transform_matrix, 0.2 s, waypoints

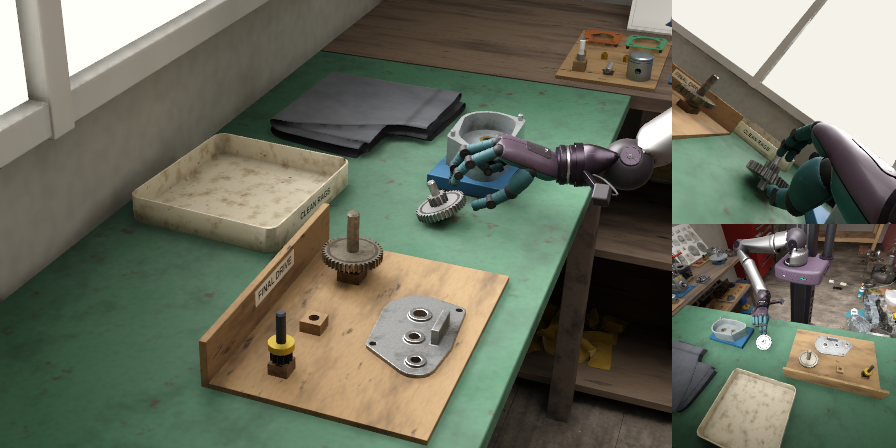R 488 11 55, 69 31 -66, 59 28 75, 39, tips 15 20 124, 23 73 125, 6 74 125, -10 40 66, -22 40 60. Camera -77 1358 770, 45 -76 -47, -86 -51 1
matrix: -0.419 0.595 0.686 0.488 0.908 0.276 0.315 0.011 -0.002 0.755 -0.656 0.055; gripper: 0.039; thumb: 0.015 0.020 0.124; index: 0.023 0.073 0.125; middle: 0.006 0.074 0.125; ring: -0.010 0.040 0.066; little: -0.022 0.040 0.060

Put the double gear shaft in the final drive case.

matrix: -0.419 0.595 0.686 0.475 0.908 0.276 0.316 0.004 -0.002 0.755 -0.656 0.068; gripper: 0.040; thumb: 0.015 0.019 0.124; little: -0.021 0.040 0.060
